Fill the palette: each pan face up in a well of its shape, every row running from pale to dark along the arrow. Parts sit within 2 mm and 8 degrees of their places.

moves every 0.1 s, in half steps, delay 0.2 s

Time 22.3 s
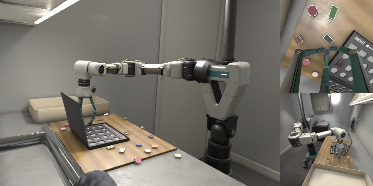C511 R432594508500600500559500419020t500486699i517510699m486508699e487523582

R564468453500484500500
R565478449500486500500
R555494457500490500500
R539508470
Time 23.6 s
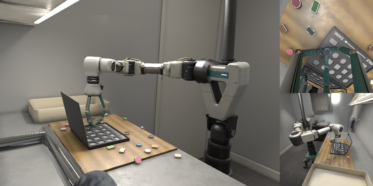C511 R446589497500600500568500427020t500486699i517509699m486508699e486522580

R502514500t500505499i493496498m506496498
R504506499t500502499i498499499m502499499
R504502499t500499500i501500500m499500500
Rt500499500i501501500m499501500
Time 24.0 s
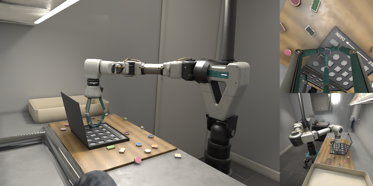C511 R446592497499600500569500428021t500486699i517509699m486508699e486523580

Rt500498500i502501500m498501500
Rt500498500i503502500
Rt500496500i504503500m496502500
Rt500496500i504503501m496503500
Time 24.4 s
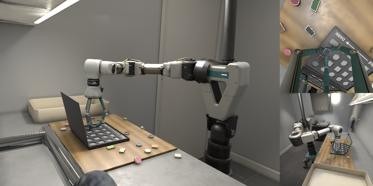C511 R446592497499600500569500428024t500484699i518510699m484509699e486523580

Rt500496500i504503501
Rt500497500m497502501
Ri504502501
R502498500t500501500
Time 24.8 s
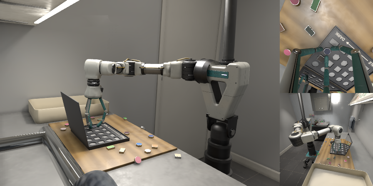C511 R446592497499600500569500428032t500479699i521512699m481511699e486523580

R502496500t500499500i501500500m499500500
R502490500t500504499i494497499m505497499
R502484498t500506499i491495498m509495498
Rt500506499m508495498
R504488499t500496501i502501501m496502501
Ri505503502
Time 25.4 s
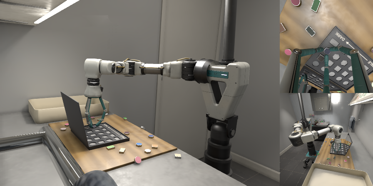C511 R446590497499600500569500428018t500485698i514508697m488507698e486523580

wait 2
Rt500499500
R501492504500502500500t500502499i497498499m503498499
R498482510500504500500t500507498i492495497m508495497
R492476527500512500500t500501500i498499500m502499500
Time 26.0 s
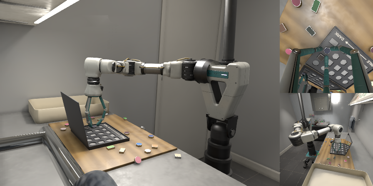C511 R446590497499600500569500428030t500478699i519511699m482511699e486522580

R483480548500522500500t500498501i503502501m497502501e512488527
R477486565500530500500i505503502m495503502
R476488572500538498500
R476488572500540498500
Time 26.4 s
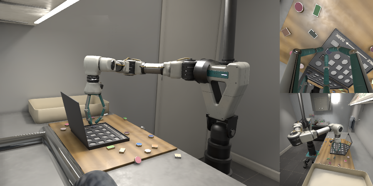C511 R444587502500600500563500422026t500480699i517510699m484509699e488521584

R476486571500536500500
R480492561500528500500
R486504546500518500500
R492510527
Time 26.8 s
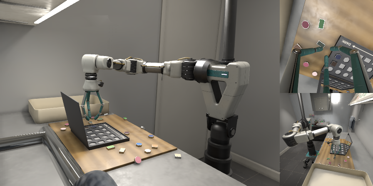C511 R439586514500600500546500411029t500480699i518511699m482510699e491520591

R497510512
hold
hold
hold
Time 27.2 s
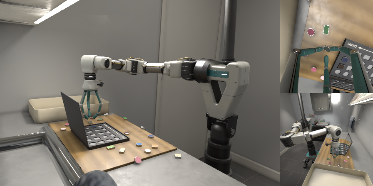C511 R437587518501600500541500409029t500480699i518511699m482510699e492521592

R504516499
R504534499502502502500
R504540499
R504532501
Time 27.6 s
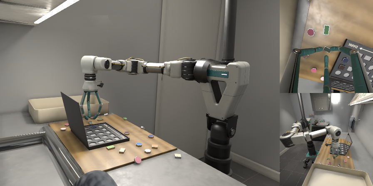C511 R438590518501600500540500408029t500480699i518511699m482510699e493522592

R504518501
hold
hold
Rt500502500i498499500m502499500
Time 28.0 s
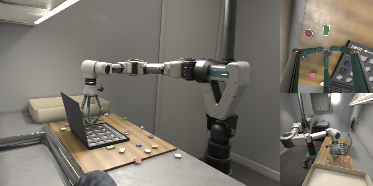C511 R438594519500600501540501408029t500480699i518511699m482510699e493523593

Rt500504500i496498500m504498500
hold
Rt500503500i496498500m503498500
Ri496498499m503498499
Rt500506498i491495497m508495497
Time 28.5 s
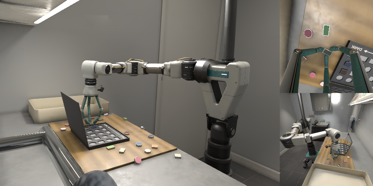C511 R438594519500600500540500408023t500483699i517510700m486508699e493523593

Rt500506498i490494497m508495497
R502498498
hold
Ri492497498m509497498
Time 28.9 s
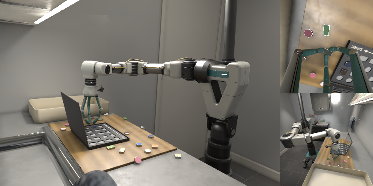C511 R438594519500600500540500408017t500486698i515508699m488506699e493523593

hold
Ri492498498m509498498
hold
R505490497500498500500
R510478492
R523466480500494500500m509498497
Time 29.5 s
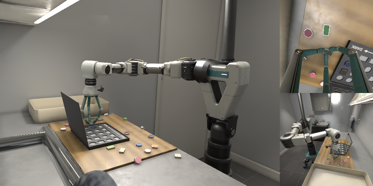C511 R438594518500600500540501408016t500487698i514508699m488506699e493523593

R538462466500488500500
R551466454500482500500i491498498e494488490
R557474447500478500500
R557480447500478500500t500502500i491498497
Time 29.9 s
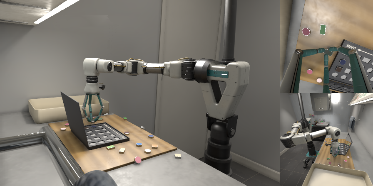C511 R442589514500600500545500411016t500487698i515508699m488506699e492522592

R554484449500482498500
R546492457500486498500m508498497
R534504469t500501500i492499498
R523512480i493499498m507499498
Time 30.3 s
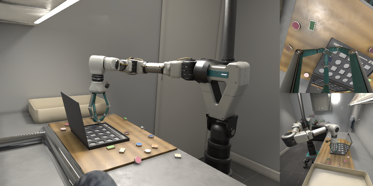C511 R451587506500600501554501416016t500487699i514508699m488506699e490521589

Rt500500499i494499498m506499498
Rt500500499
Rt500499500
Rt500502500i492498498m510498497
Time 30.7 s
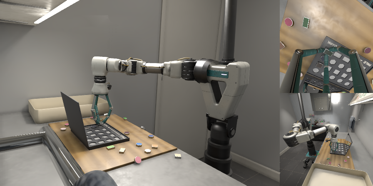C511 R453589504500600501556500417017t500487698i514508699m487507699e490521588

Rt500504499i493496498m507497498
R502500498i492496498
R502506500500498502500
R500514500500496502500i492496497m508497497
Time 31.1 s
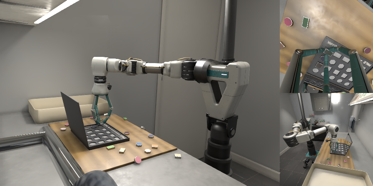C511 R453589504500600501556500417016t500487698i515508699m488506699e490521588

R502516500
R502514500t500502499i494497498m506498498
Rt500501500i498499500m502499500
Rt500499500i500501500m499500500
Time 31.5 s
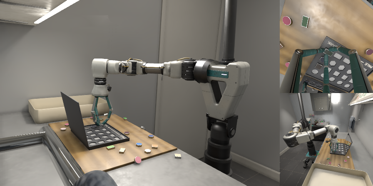C511 R453592504500600500557500418016t500487698i515507699m488506698e490522588

Rt500499500i501501500m499501500
Rt500498500i502502500m498502500
Rt500498500i503502500m498502500
Rt500497500i503502500m497502500
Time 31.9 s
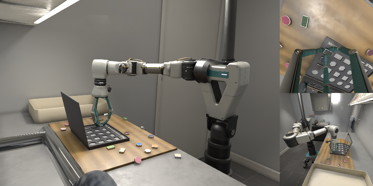C511 R453592504500600500557500418019t500486698i515508699m486507699e490523588

Ri503502501
R502498498i503502501m498502500
hold
R502494498i503502501
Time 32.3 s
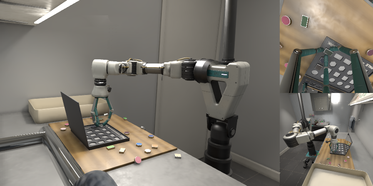C511 R453592504500600500557500418024t500484698i517509699m484508698e490523588

R502488498m499501501
R502484500
R502484500t500499500i499500500
Rt500498501i498499500
Rt500497501m500501500
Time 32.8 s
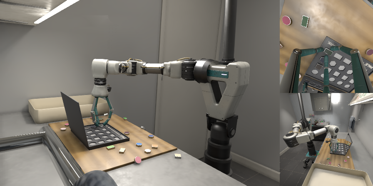C511 R453591504500600500557500418027t500483698i520511700m482509699e490522588

hold
hold
R514486493500496500500t500498500i501501500m498501500
R528478486500490500500
R554478471500480500500
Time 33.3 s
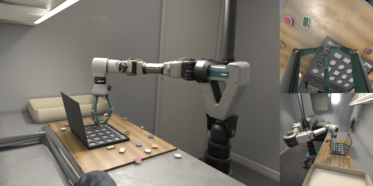C511 R453590504500600500557500418028t500480699i518510699m482510699e490522588

R577486460500470500500e495494493
R593490451500462500500e491494484
R600490448500456500500
R602492445500452498500
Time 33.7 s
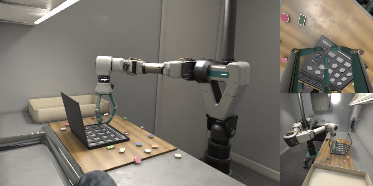C511 R461587499499600500566500425031t500478699i519511700m481511699e489521586

R604494445500452498500
R600492448500456498500
R592490453498464498500
R571498465498476498500
